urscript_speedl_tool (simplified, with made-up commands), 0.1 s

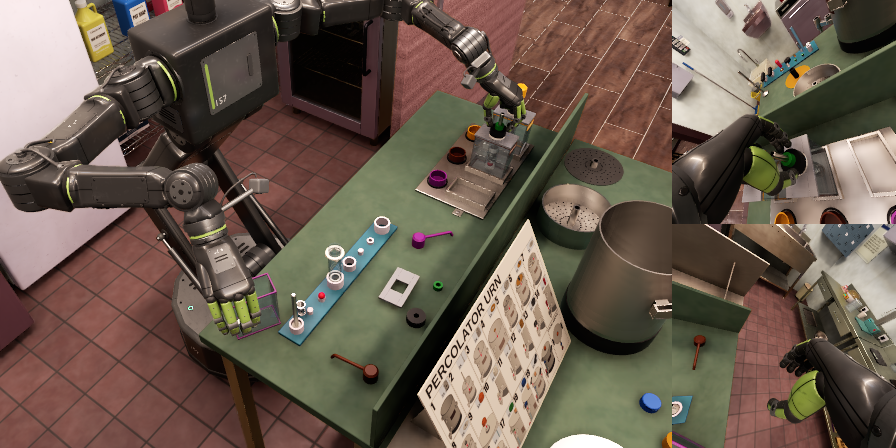R -161 801 567, 0 100 -1, 47 -1 -88, 50, tips 15 14 124, 21 79 125, 4 80 125, -12 80 122, -27 82 109. L 406 898 1193, 4 100 3, -95 3 31, 32, tips 15 -23 124, 24 -70 125, 7 -71 125, -10 -41 62, -21 -39 55. Base. Camera 1066, -1 73 69, 100 1 0

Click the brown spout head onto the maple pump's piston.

right: speedl(in_tool([0.000, 0.000, 0.000, 0.00, 0.00, 0.00]), a=5)
right: rq_move(121)
right: set_thumb([0.000, 0.000, 0.000])
right: set_index([0.000, 0.000, 0.000])
right: set_middle([0.000, 0.000, 0.000])
right: set_ring([0.000, 0.000, 0.000])
right: set_little([0.000, 0.000, 0.000])
left: speedl(in_tool([-0.003, -0.004, -0.003, 0.00, 0.00, 0.00]), a=5)
left: rq_move(169)
left: set_thumb([0.000, 0.000, 0.000])
left: set_index([0.000, 0.000, 0.000])
left: set_middle([0.000, 0.000, 0.000])
left: set_ring([0.002, -0.003, 0.011])
left: set_little([0.002, 0.010, 0.015])
set_base([0.000, 0.000, 0.00])
